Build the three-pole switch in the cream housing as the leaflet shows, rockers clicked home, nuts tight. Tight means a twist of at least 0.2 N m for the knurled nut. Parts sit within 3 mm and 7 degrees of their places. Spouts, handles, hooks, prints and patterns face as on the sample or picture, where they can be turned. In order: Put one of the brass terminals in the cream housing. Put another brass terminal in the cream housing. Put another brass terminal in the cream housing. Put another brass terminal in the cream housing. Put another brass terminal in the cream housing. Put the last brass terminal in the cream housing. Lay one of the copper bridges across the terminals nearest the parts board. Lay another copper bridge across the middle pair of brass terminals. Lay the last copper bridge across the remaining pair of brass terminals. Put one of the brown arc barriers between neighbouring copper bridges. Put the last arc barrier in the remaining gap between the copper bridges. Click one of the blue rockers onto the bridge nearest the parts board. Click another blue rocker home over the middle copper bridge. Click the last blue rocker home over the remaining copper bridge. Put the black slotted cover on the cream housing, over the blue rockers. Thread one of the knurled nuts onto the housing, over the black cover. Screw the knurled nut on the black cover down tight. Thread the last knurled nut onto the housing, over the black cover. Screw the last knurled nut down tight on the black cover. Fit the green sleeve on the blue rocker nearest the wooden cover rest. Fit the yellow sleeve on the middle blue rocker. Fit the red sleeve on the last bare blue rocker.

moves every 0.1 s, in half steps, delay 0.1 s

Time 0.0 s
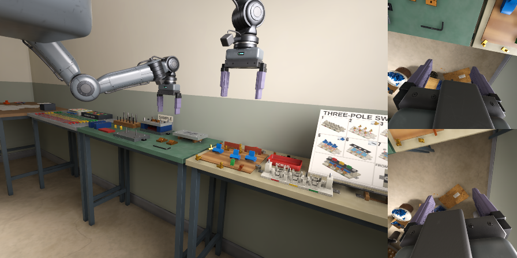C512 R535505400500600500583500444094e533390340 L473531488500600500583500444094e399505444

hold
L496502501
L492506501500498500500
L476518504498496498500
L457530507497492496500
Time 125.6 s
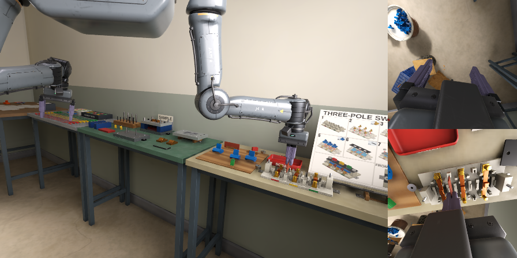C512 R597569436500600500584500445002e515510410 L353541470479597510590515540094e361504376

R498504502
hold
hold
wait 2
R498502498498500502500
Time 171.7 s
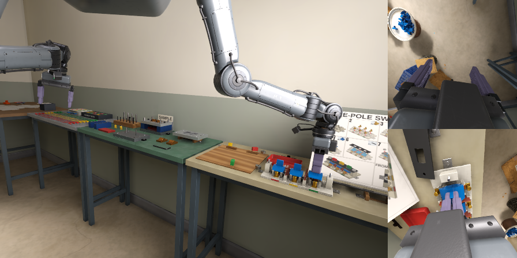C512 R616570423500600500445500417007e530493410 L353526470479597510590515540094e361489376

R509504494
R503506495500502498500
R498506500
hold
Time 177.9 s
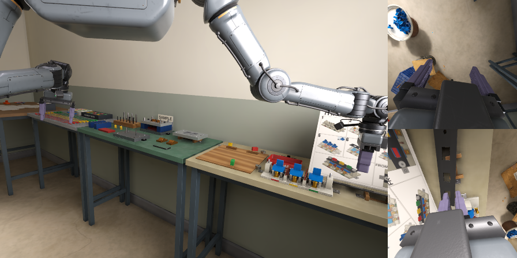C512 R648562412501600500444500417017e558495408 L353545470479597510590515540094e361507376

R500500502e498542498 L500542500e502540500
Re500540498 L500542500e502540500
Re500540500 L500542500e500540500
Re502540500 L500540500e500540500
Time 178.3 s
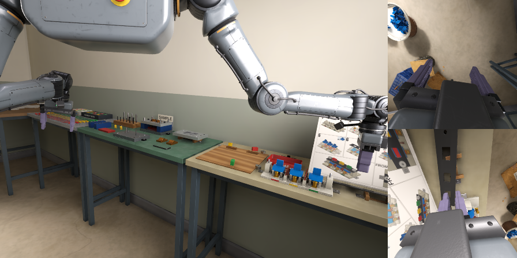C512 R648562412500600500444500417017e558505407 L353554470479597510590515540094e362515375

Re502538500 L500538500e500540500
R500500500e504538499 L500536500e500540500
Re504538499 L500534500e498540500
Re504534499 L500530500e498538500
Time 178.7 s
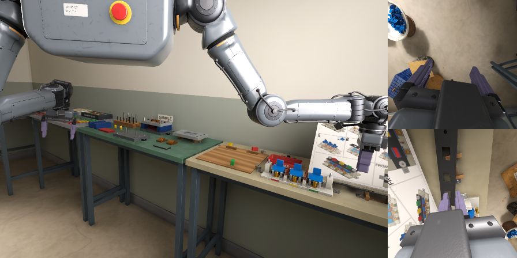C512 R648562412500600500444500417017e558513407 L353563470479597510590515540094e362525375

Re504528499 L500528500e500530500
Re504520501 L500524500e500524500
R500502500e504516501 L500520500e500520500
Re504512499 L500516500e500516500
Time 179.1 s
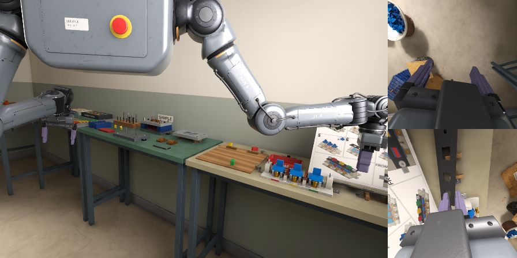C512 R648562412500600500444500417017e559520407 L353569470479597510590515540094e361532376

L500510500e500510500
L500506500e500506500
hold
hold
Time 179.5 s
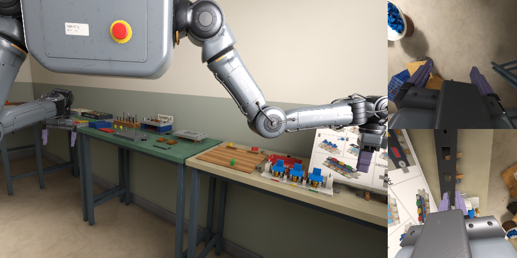C512 R648562412500600500444500417017e559522407 L353571470479597510590515540094e361534376

hold
R502504502498502502540
R505508505495504505540
R510514513487510508540
R515522518480518511540
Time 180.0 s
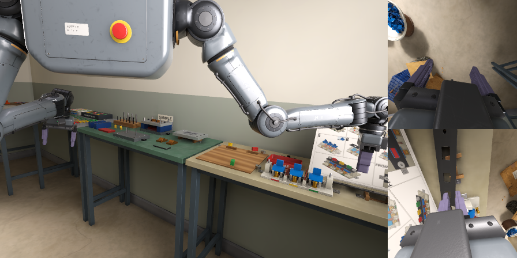C512 R649563413498600498443497418017e560521407 L352570469479597510590515540094e361534376

R517530519476520514533
R515534516476518512500
R510526511483514507500
R505516505492508503500
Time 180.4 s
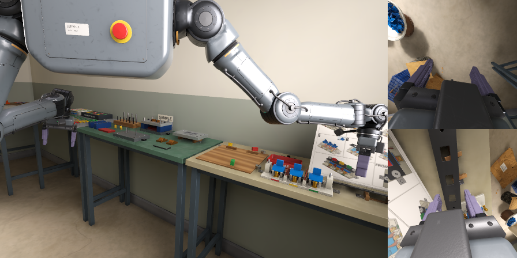C512 R652569416487597481433478429057e570511409 L353571469479597510590515540094e361534376

R500510500
R500506498500500500500
R500504500
hold
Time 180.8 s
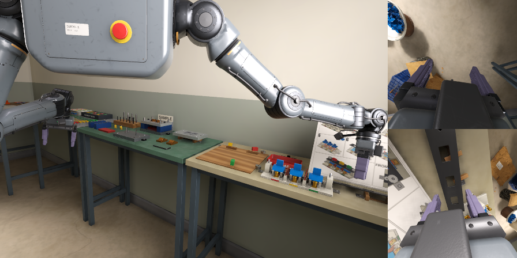C512 R653572417485596478431474432063e573508411 L353571469479597510590515540094e361534376

hold
hold
R500504498
R499508496500502498500
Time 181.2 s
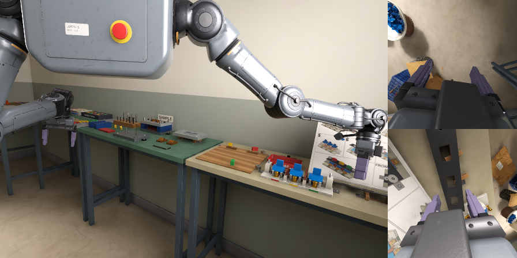C512 R653572417485596478431474432063e573508411 L353571469479597510590515540094e361534376

R497518494
R495528493500500500500
R495532493
R495530493
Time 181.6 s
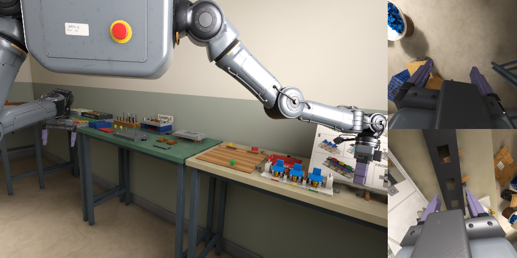C512 R652577416486597478431474433063e572508411 L352571469479597510590515540094e361534376

R497522494
R498512498
hold
hold
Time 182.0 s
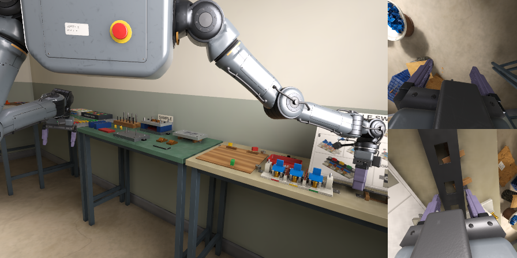C512 R651581415486597478431474432063e572508411 L352571469479597510590515540094e361534376

R500500500500500500460
R500500498500500500460
R500500500500500500460
R500500500
hold
R500500500500500500490
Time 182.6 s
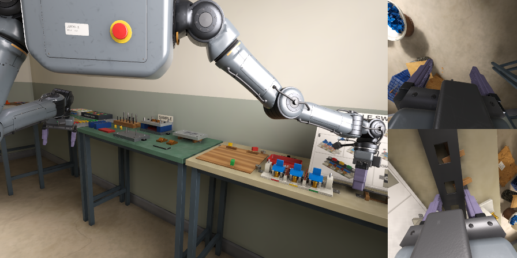C512 R651581415486597478431474432055e572509411 L353571469479597510590515540094e361534376

R500500500500500500490
R500500500500500500490
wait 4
R500496500 L500496500
R500486500e500486498 L500486500e500486500
R502472500e502468500 L500472500e500470500
R502458500e500460500 L500460502e500462500
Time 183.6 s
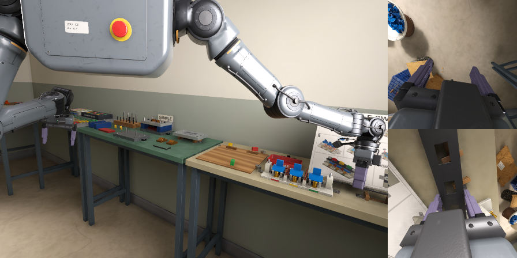C512 R651579415485597478431474433055e572508411 L352568469479597510590515540094e361533376

R500450500e498464498 L502452500e498460502
R500452500e497464496 L500452500e498460502
R500460500e500462498 L500460500e500462500
R500462500e500462500 L500462500e500462500
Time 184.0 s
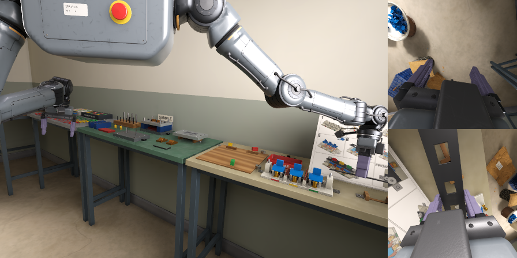C512 R651568415486597478431475432055e572499411 L352558470479597510590515540094e361524376

R500462500e500462502 L500464500e500462500
R500462500e500462502 L500464500e500462500
R500464500e500462500 L500464500e500462500
R500462500e500462500 L500462500e500462500
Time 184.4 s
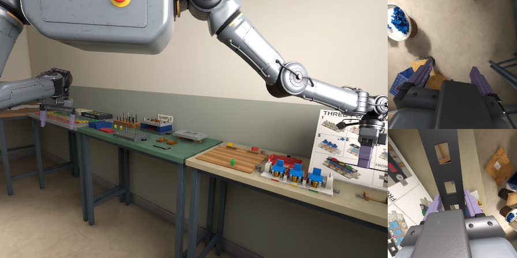C512 R651560415486597478431475432055e572491411 L353549470479597510590515540094e361516376

R500462500e500462500 L500462500e500460500
R500464500e500460500 L500466500e502460498
R500474500e503456504 L500476500e503460495
hold
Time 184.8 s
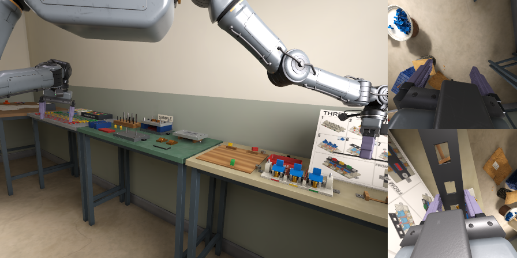C512 R651552415486597478431474433055e572482411 L352541470479597510590515540094e361507376

hold
hold
L500496500
hold
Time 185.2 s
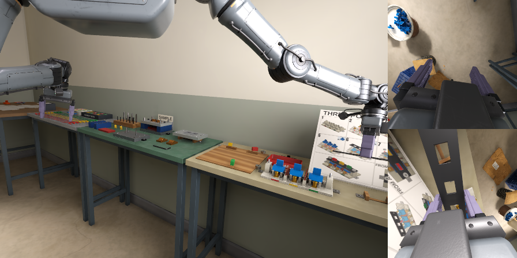C512 R651551415486597478431474432055e572479411 L352541469479597510590515540094e361504376

hold
R500490500
R500482500
R500482500
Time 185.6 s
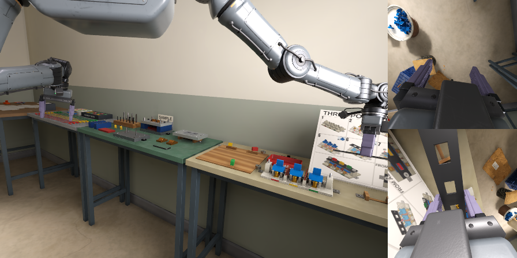C512 R651550415486597478431475432055e572479411 L353541470479597510590515540094e361504376

R498486500
R483496507502498500500
R464506514506496497500
R437518522510492496500
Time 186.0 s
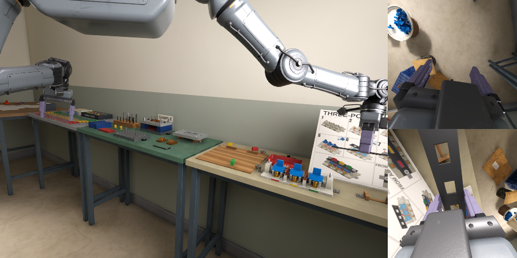C512 R649548416487597480431476431055e570482410 L353541470479597510590515540094e361504376

R416520532512490496500
R406522535512490496500
R407522537512490496500
R407522537511490494500
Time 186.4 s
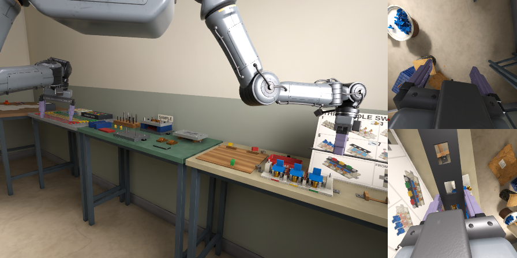C512 R630552423491599487436485425055e551498407 L353541470479597510590515540094e361504376

R407522537511490494500
R406522535509490494500
R410522535509490494500
R426528530510492496500
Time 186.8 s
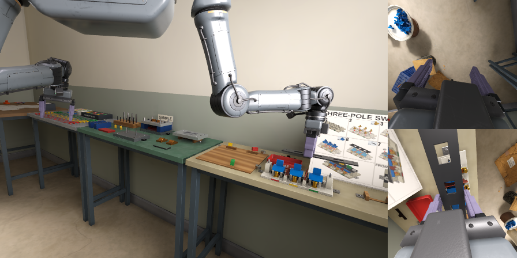C512 R609557431497600495442494419055e528508405 L353541470479597510590515540094e361504376

R443532523508494497500
R468526513506496497500
R488518504
R500512500
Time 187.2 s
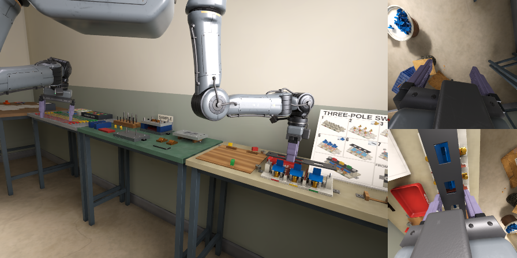C512 R598563435500600500445500416055e514511405 L352541470479597510590515540094e361504376

R502508500
hold
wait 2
R500500500
hold
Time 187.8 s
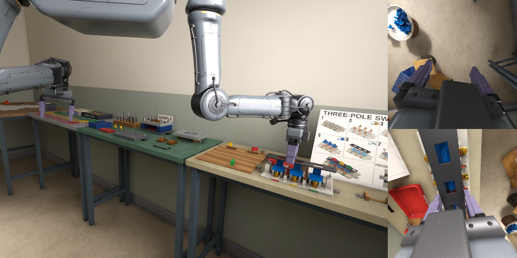C512 R598565435500600500445500416055e514511405 L353541470479597510590515540094e361504376

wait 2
R500504500498500500500
R500508500
R500508500
R500510500
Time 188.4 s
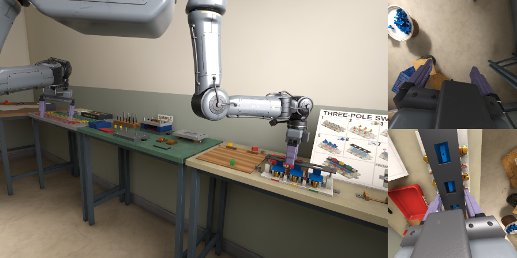C512 R598566435500600499445499417055e514511405 L353541470479597510590515540094e361504376

R498512500
R498512498
R502508498500502500500
R504502499
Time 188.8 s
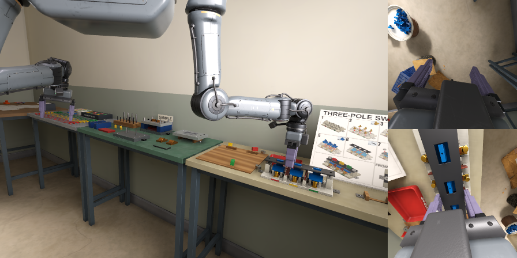C512 R598569435499600499445499417055e513511406 L353541470479597510590515540094e361504376

R502498502
R499498504
R496498503
R496500499
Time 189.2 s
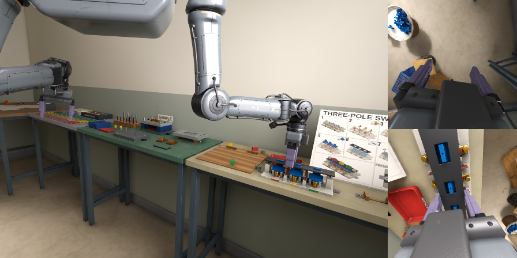C512 R598569435499600499444499417055e514511406 L353541470479597510590515540094e361504376

R500500498
R504502499
hold
R500502500
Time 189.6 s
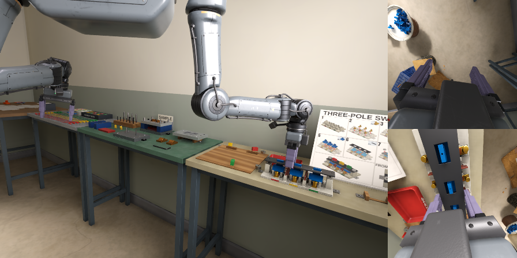C512 R598569435499600499444499417055e514511406 L353541470479597510590515540094e361504376

hold
hold
R500500500
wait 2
R500506500
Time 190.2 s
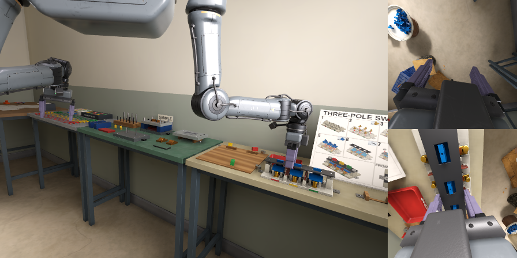C512 R598569435499600499444499417055e514511406 L353541470479597510590515540094e361504376

R500512500
R500512500
R500512500500500500510
R500508500
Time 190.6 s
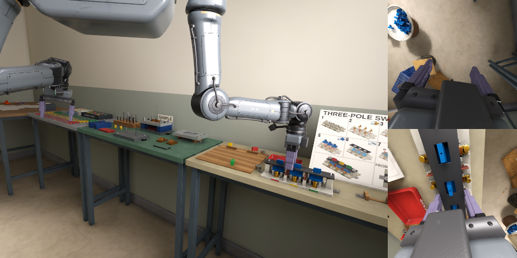C512 R598571435499600499444499417055e514511406 L353541470479597510590515540094e361504376

hold
hold
hold
hold
R500492500
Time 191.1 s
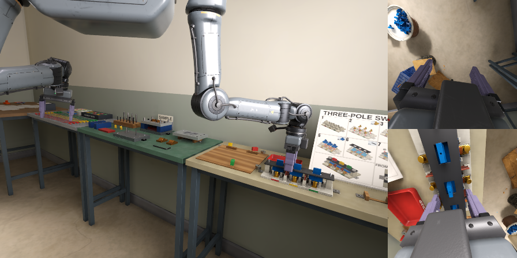C512 R598572435499600499444499417065e514511406 L353541470479597510590515540094e361504376

R500482500500500500475
R500468500
R501456504500498500500
R501462516500490500500
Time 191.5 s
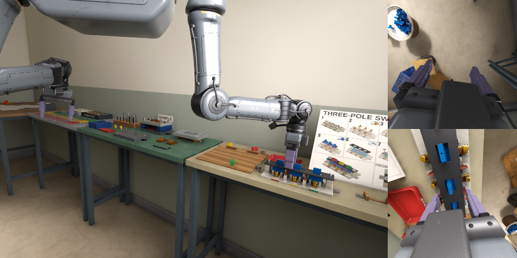C512 R598568435499600499444499417061e514511406 L353541470479597510590515540094e361504376

R500476535500482500500
R500488563500472500500
R500496587500462500500
R500500599500456500500
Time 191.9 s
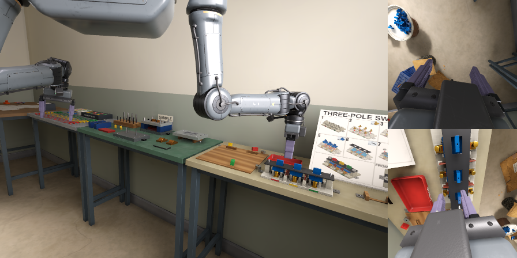C512 R598562443500600499456499410040e516510406 L353541469479597510590515540094e361504376

R501500603502456500500
R501500603502456500500
R499500604500456500500
R499500604500456500500
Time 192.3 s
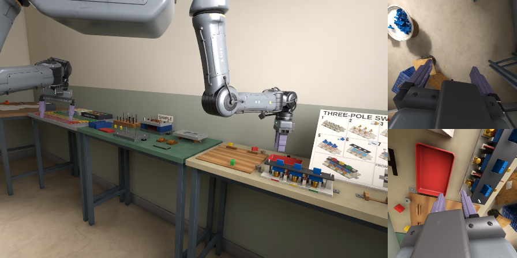C512 R598562466500600499489499401040e524509415 L353541470479597510590515540094e361504376

R499502606502456502500
R499514604502456502500
R500526601502456500500
R501534595502458500500
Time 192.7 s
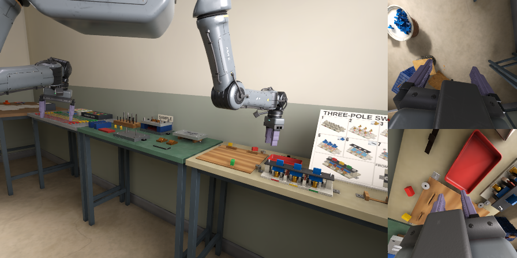C512 R598564489499600499523499403040e532503428 L353541470479597510590515540094e361504376

R501534583502464500500
R499522555502474498500
R498510527502486500500
R499508508500494500500
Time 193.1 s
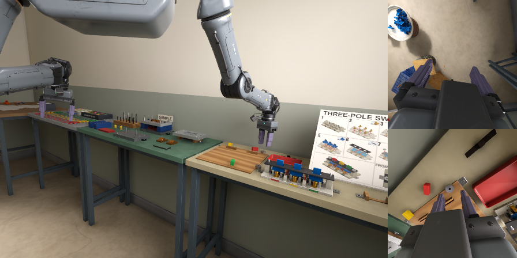C512 R598570507500600500549500413040e540495440 L353541470479597510590515540094e361504376

R500506502
R500504500
hold
hold
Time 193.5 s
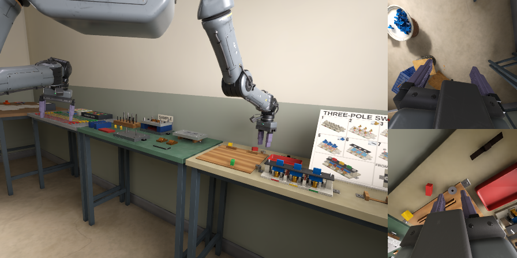C512 R598571508500600500551499414040e541494442 L353541470479597510590515540094e361504376

hold
R502504500
R502510500
R502518500
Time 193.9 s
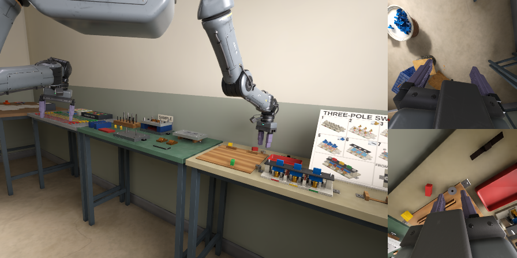C512 R598572508500600500551500414040e541494442 L353541470479597510590515540094e361504376

R502528500
R500532500
R500530500
R500522500
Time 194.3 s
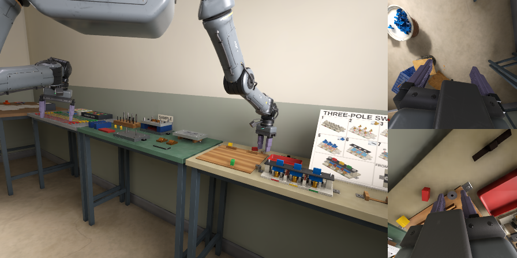C512 R598578508500600500551500414040e543492444 L353541470479597510590515540094e361504376

R500510502
R500502502
hold
R500502498500502500460
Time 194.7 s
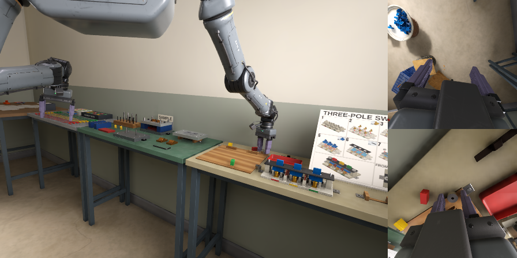C512 R598581508500600500551500414040e544490445 L353541470479597510590515540094e361504376

hold
R500500500
hold
hold
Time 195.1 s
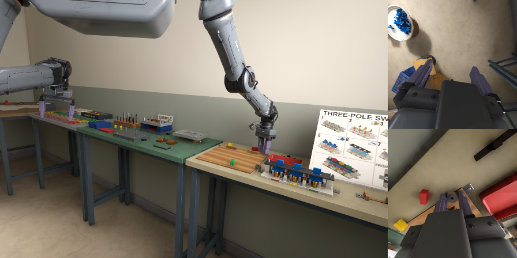C512 R598581508500600500551500414024e544490445 L353541470479597510590515540094e361504376

hold
hold
hold
R500492500
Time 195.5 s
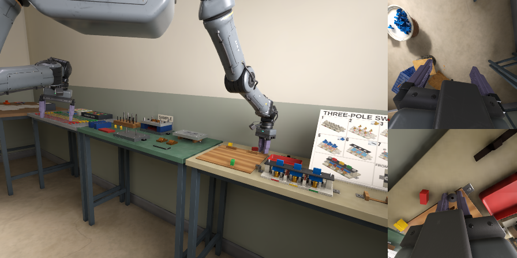C512 R598581508500600500551500414023e544490445 L353541470479597510590515540094e361504376

R502482500500498500500
R501470494500494500500
R504458485500488500500
R512462460500470500500e497526456
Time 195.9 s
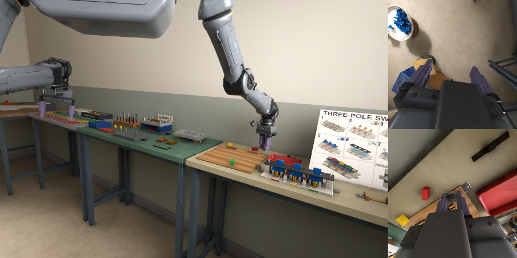C512 R599575507500600500553500415023e542493443 L353541470479597510590515540094e361504376

R520472434500452502500
R526482413500442502500
R527486406500438500500
R529486404498436500500
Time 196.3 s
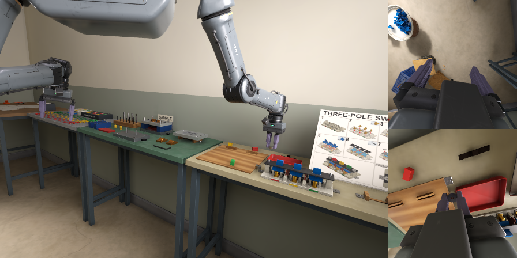C512 R603569492500600501581500441023e541499431 L353541470479597510590515540094e361504376

R531486404498436500500
R531486404500438500500
R529486402500438500500
R527486402498436500500
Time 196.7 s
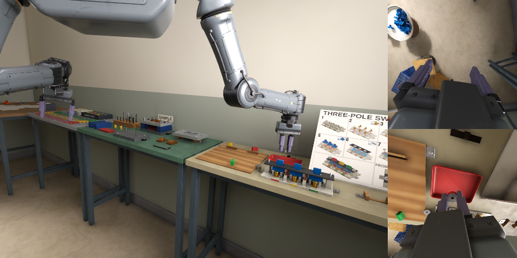C512 R610566470500600501599500487023e541502421 L353541470479597510590515540094e361504376

R529486406498436500500
R531484406498436500500
R529484404500436500500e515494481
R529486404500438500500e509498482
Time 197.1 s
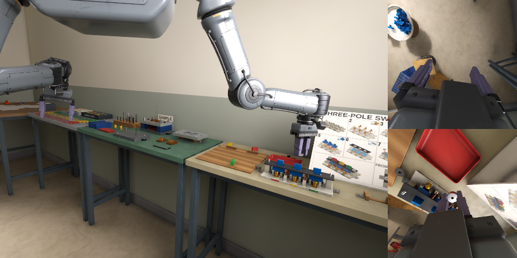C512 R617563448501600500593499536023e543502415 L353541470479597510590515540094e361504376

R529488404498436500500e507498483
R529488404498436500500e511496478
R528490408500438500500e514494473
R522504425500446500500e512496462
